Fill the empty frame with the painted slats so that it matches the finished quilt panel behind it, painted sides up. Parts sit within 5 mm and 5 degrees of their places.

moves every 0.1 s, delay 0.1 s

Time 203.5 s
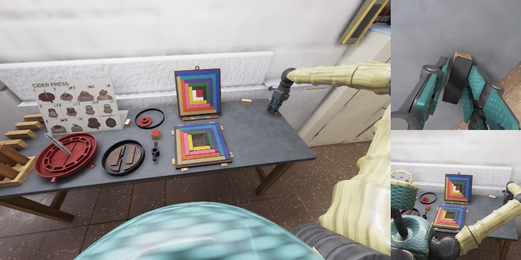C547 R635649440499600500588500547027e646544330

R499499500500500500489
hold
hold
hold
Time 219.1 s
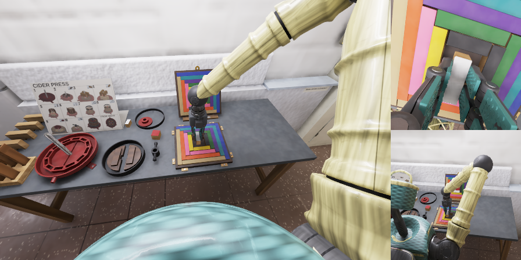C547 R504637369500600496599500512021e581493340

hold
R499505500
R499510501
R499508501
R500503501
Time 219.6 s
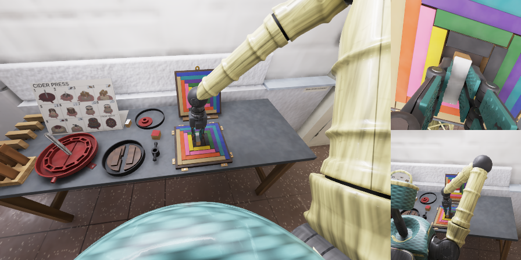C547 R504640369501600495599500512021e579495341

R500502499502499500500
R500505499503499500500
R499509499503500500500e491499501
R499513499503500501500e489501503
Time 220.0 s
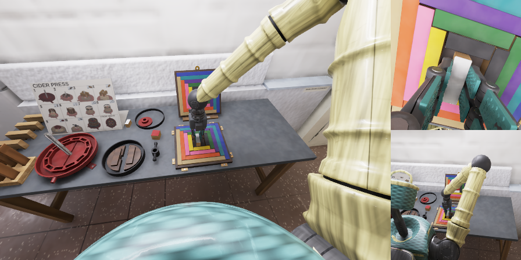C547 R504642369500600498599500513021e576494341

R501513499e489502503
R500511499501500500500e492503504
R499507499
R500503500500500500510
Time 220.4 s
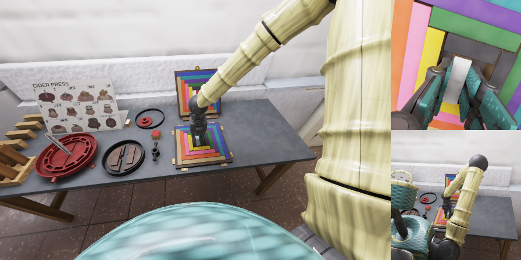C547 R504647369500600501599500513021e573495343

R500501500500500500505
hold
hold
R500499500500500501500
